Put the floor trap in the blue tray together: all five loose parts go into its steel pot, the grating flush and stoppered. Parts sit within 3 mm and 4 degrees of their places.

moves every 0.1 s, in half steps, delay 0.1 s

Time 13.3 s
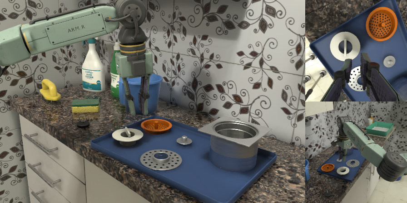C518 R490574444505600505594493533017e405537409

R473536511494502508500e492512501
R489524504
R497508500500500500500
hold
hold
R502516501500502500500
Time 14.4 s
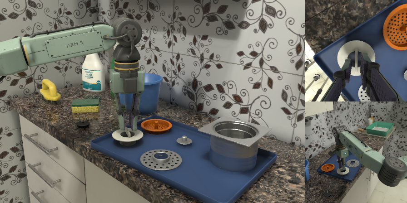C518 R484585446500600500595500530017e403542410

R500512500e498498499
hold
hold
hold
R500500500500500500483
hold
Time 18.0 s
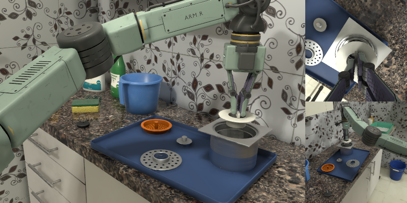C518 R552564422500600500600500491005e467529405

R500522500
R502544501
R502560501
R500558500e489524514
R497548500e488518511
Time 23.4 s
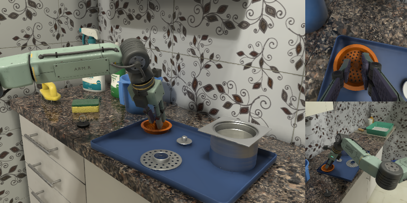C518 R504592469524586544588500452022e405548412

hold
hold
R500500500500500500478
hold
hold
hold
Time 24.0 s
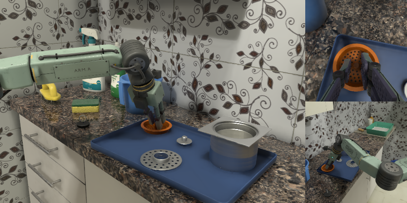C518 R504592469524586544588500452017e405548412

hold
hold
hold
hold
hold
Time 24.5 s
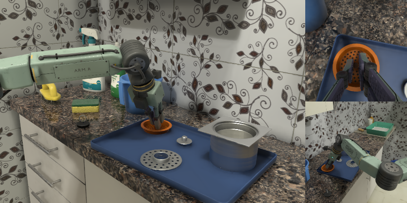C518 R504592469524586544588500452010e405548412

hold
R500484500
R503466497e503476497
R516452484
R532448467500502500500
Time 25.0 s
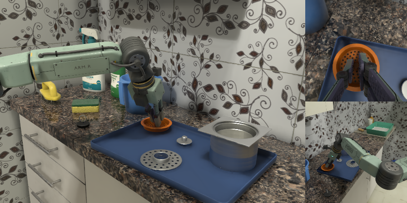C518 R504589469524586544588500452010e405546411

R552448450500506500500
R564446438499510502500e543464504
R569446432499512502500e547460503
R569448432500512500500
R570450431498514499500
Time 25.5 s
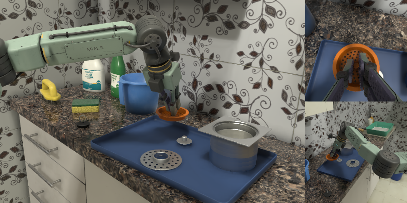C518 R517575456526587542585501447010e414537412

R570452431498514499500
R572454432500512500500e557470497
R573458430500512500500e559466494
R575466427500514500500e562472494
R573480428500512500500e561484496
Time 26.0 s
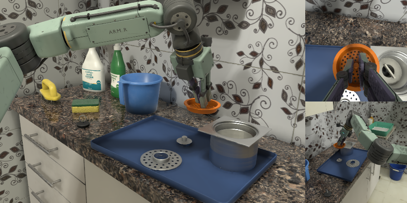C518 R533564440530587539579500439010e428530412

R567502434501510498500e557494497
R556522445501508498500e547504500
R536534465e529512503
R518534481e513514503
R508522491498502499500
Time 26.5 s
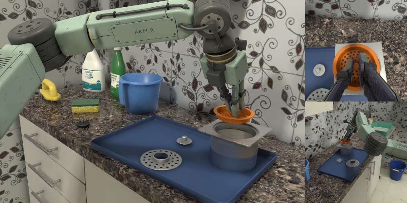C518 R550565423534586537573501432010e441529411

hold
hold
hold
hold
R500520500
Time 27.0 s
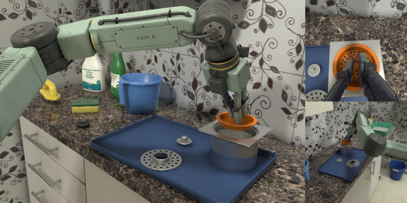C518 R551567422535587536573500431010e442530412

R500536500
R502540501
R500530500
R500522500
R500518500
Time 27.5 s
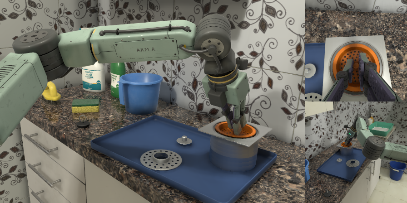C518 R551575422535586536573500431010e442534413

R500518500
R500516500e500500500
hold
hold
hold
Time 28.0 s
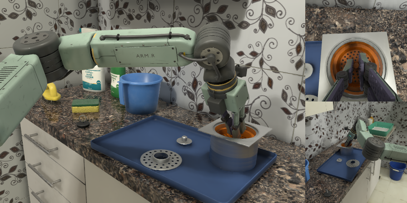C518 R552578422535587536573500431010e441535413

R500500500500500500515
hold
hold
hold
hold
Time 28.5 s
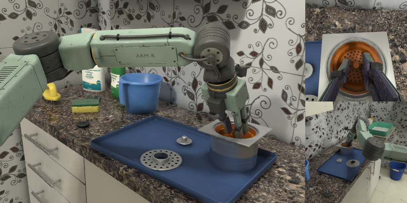C518 R551578422535587536573500431025e441535413

hold
R500484500
R498466499
R486450499
R467448499499500502500
R437454498496498505500e450476495
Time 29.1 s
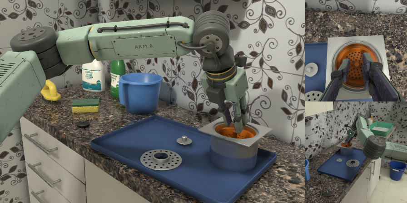C518 R550571422535587536573500431025e441533413

R413466496495498506500e430480494
R399486494492498506500e416494495
R392506496492498506500e409508495
R394524496492496506500e410518493
R397536496491496508500e412522490
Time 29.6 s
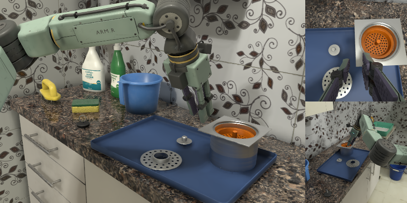C518 R529566421531589533573500432025e422530411

R406546495491498508500
R417552497494498508500
R443550497
R471540497
R491524498
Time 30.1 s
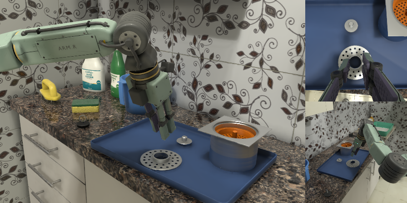C518 R507577420525592529575500434025e403537409

R497510500
hold
hold
R505514504490500510530
R506526508480500518500e538498513
R508536509478500518500e543502514
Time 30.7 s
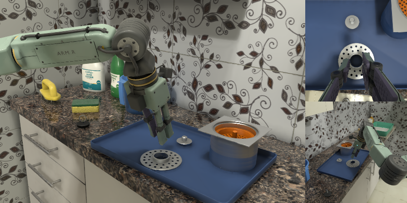C518 R506580420525593528575500434025e403539409

R506536508482500516500e537504512
R505536504488500511500
R503536503492500506500
R502532501
R502526501499500502500
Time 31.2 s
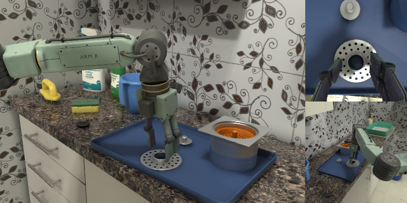C518 R507590422511599512575500434055e411541412

R500516500
hold
hold
hold
R500500500500500500460
R500500500500500500460
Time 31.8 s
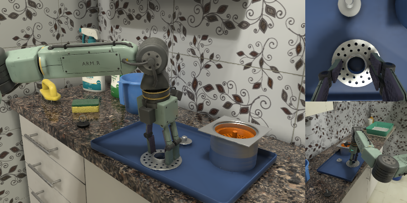C518 R507594422510599512575500434055e411543413

R500500500500500500460
R500500500500500500460
R500500500500500500460
R500500500500500500490
R500500500500500500490
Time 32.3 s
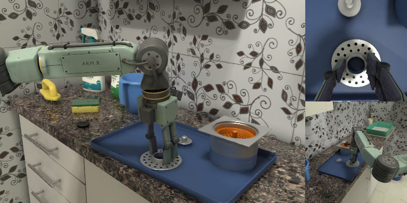C518 R507594422510599512575500434043e411543413

R500500500500500500490
hold
hold
hold
hold
R500478500
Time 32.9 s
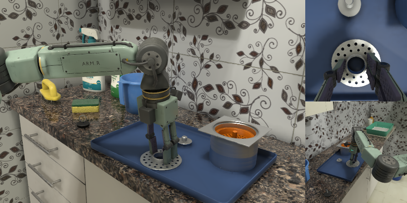C518 R507594422510599512575500434042e411543413

R502452501e504472495
R507418501e514456493
R517398501e526448493
R540394502e549444494
R561402504500498500500
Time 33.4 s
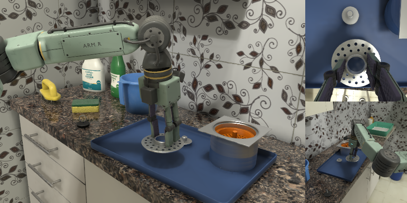C518 R509579422510599512575500434042e414536412

R586426503
R601446503
R612468502e611476491
R615484502e612484486
R608510501e605498486
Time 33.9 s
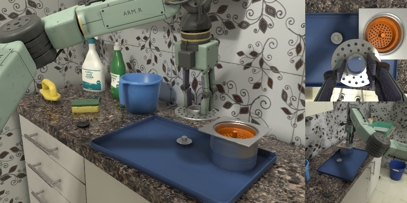C518 R531561423510599511576500435042e439526410

R595532501
R568542502501498498500
R537540502
R513526503
hold
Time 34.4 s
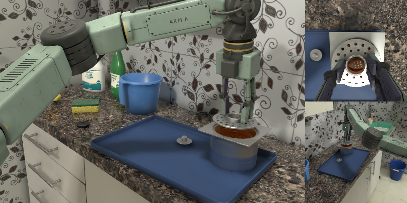C518 R552568423510599511576500435042e458529408

hold
hold
R500508500
R500516500
R500520500
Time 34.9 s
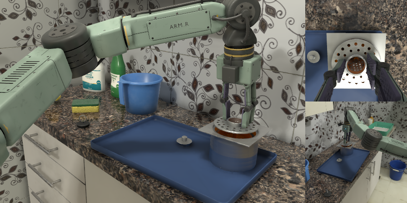C518 R552570423510599512576500435042e458530408

R500516500
hold
R500502500
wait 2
R500500500500500500510
R500500500501500498509
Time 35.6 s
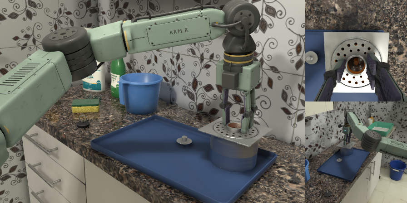C518 R552573423510599512576500435042e458532409

hold
R500500500500500500500
hold
hold
hold
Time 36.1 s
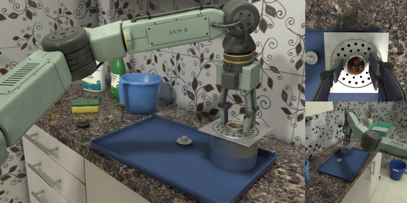C518 R552573423510599512576500435052e458532409

hold
R497484500
R493466505e495478493
R476452517504500498500
R456454531507500495500
R433472546509500492500
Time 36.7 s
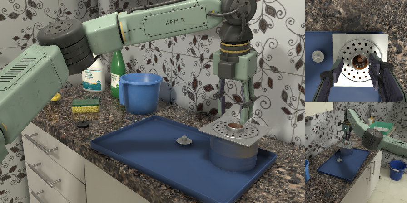C518 R550567424511599513576500435052e456528408

R417494556512498489500e396500516
R415520559513498487500e389510515
R416540558515498489500e389524512
R428560550513500490500e401538510
R444568537510500490500e418540505
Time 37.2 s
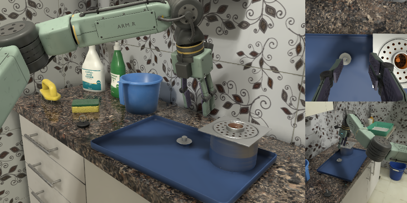C518 R529569439521595525577500436052e431530412

R464562522507500495500
R481546510
R496524502
R499510502500500500500
hold
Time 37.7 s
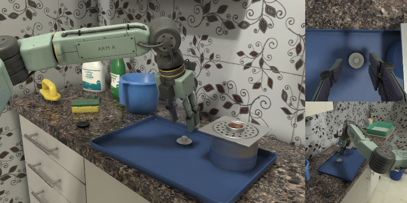C518 R522581443524593529577500436052e419538413

R500500500
R502502501499500502475
R506514505492500506500
R509530508485500511500
R509540508487500510500
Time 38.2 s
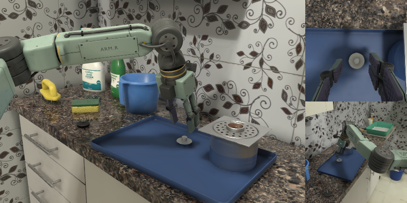C518 R523583444521594525577500436052e420538413

R505542507491500508500
R502534504
R502524501e504502501
R500512500e496498499
R500504500
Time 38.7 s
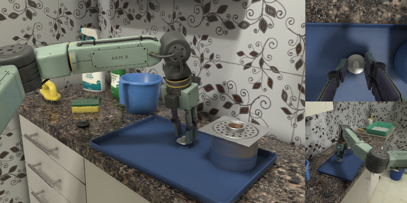C518 R524591445516597520577500436029e426542415

hold
hold
R500500500500500500473
hold
hold
hold
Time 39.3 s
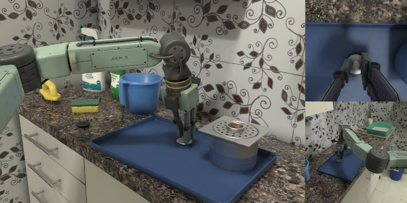C518 R524591445517597520577500436016e426542415

hold
hold
hold
hold
hold
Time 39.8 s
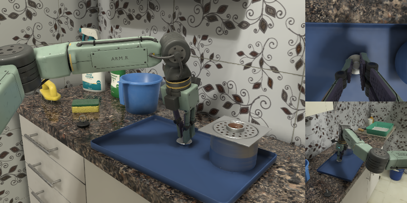C518 R524591445517597520577500436014e426542415

hold
R500482500
R501462498
R509438492
R520426485e525462492
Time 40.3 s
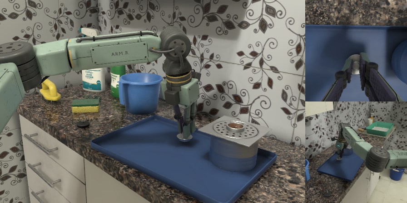C518 R524587445517597520577500436014e426541415

R532418474500502500500e535454490
R544414466500504500500e546454488
R553420458500504500500e553458486
R559432453500504500500e560462484
R566446448502504501500e566470482
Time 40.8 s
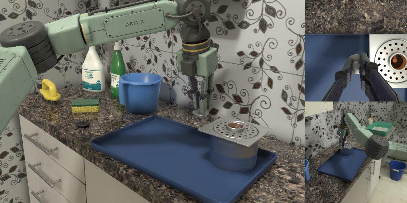C518 R534566437517597519575500434014e436530412

R570460444500504500500e569476482
R564488447e557492487
R554510456501502498500e548500493
R537526471e528508497
R522530482e514512501
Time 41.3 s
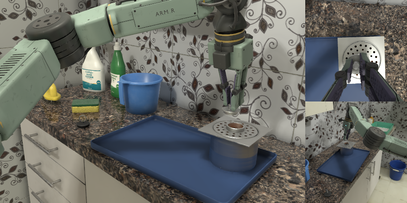C518 R550561424517597520574501432014e451525408

R508520494e505510504
R501508498e500504503
hold
hold
R502508501
R502516501
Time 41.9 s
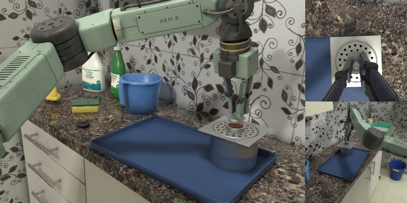C518 R552565423518596519573500432014e453527409

R502518501
R500514500
R498512499
R498512499
R500508500
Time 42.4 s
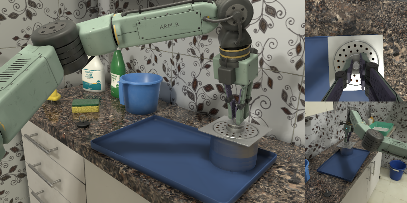C518 R552568423518596520574500432014e453529409

hold
hold
R500500500500500500514
hold
hold
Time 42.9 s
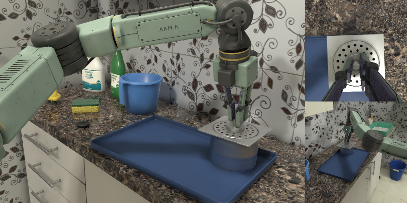C518 R552569423518596519574500432015e453530410

hold
hold
hold
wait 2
R498482499500500500540
R495462493501500498540e494478492
